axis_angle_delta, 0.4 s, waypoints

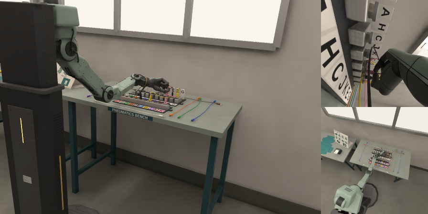R 829 -302 937, -3 -93 -37, 97 -12 21, 0, tips 19 47 128, 25 65 130, 8 54 76, -14 52 68. Base. Camera -906 -833 1400, 90 31 -31, 34 -94 7

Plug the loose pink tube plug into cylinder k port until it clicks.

position: -0.2 -0.1 -0.1; rotation: -0.26 0.97 0.01 1.0; gripper: 0.2; thumb: 0.3 -1.0 0.1; index: -0.2 1.0 0.0; middle: -0.1 -0.1 1.3; ring: 0.0 -0.3 1.1
base: 0.0 0.0 0.0
